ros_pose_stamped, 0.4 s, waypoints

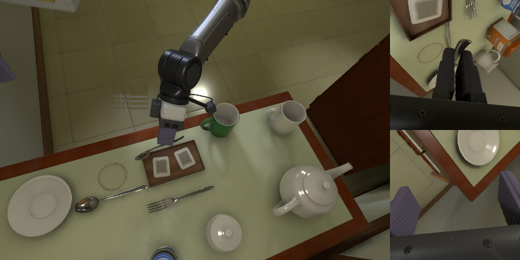R 420 107 245, 44 39 -81, 90 -10 43, 94. L 438 467 133, 64 -11 -76, 76 18 62, 7. Base. Camera 641 508 635, -42 6 -90, -9 99 10
right_pose: {position: {x: 0.4201, y: 0.1068, z: 0.2455}, orientation: {x: 0.673, y: 0.672, z: 0.308, w: 0.015}}
right_gripper: {position: 0.0940}
left_pose: {position: {x: 0.4382, y: 0.4674, z: 0.1333}, orientation: {x: 0.616, y: 0.707, z: 0.182, w: 0.297}}
left_gripper: {position: 0.0068}
base: {forward: 0.0000, left: 0.0000, turn_left: 0.000}

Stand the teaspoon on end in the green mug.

right_pose: {position: {x: 0.4203, y: 0.1067, z: 0.2456}, orientation: {x: 0.673, y: 0.672, z: 0.308, w: 0.016}}
left_pose: {position: {x: 0.3923, y: 0.5337, z: 0.1833}, orientation: {x: 0.675, y: 0.650, z: 0.324, w: 0.131}}
left_gripper: {position: 0.0003}
base: {forward: 0.0000, left: 0.0001, turn_left: 0.000}
